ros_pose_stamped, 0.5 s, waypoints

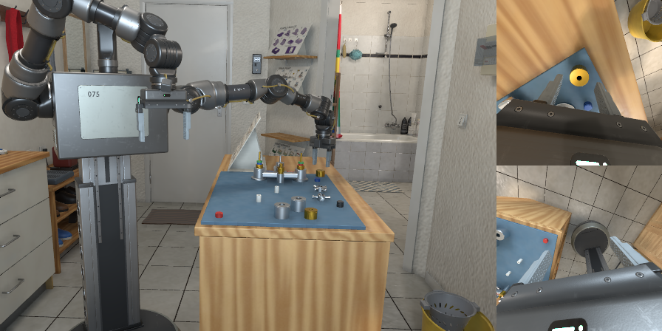R 452 61 1144, 0 0 -100, 0 -100 0, 110. L 96 907 933, 0 -1 -100, 96 28 0, 61. Base. Camera 1456 -258 1292, -85 49 -21, 49 87 3
right_pose: {position: {x: 0.4524, y: 0.0608, z: 1.1441}, orientation: {x: 1.000, y: 0.000, z: 0.000, w: 0.000}}
right_gripper: {position: 0.1100}
left_pose: {position: {x: 0.0956, y: 0.9068, z: 0.9327}, orientation: {x: 0.602, y: 0.799, z: -0.002, w: 0.003}}
left_gripper: {position: 0.0606}
base: {forward: 0.0000, left: 0.0000, turn_left: 0.000}

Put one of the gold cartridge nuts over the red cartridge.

right_pose: {position: {x: 0.4524, y: 0.0611, z: 1.1440}, orientation: {x: 1.000, y: 0.000, z: 0.000, w: 0.000}}
left_pose: {position: {x: 0.0965, y: 0.9063, z: 0.8916}, orientation: {x: 0.602, y: 0.799, z: -0.002, w: 0.003}}
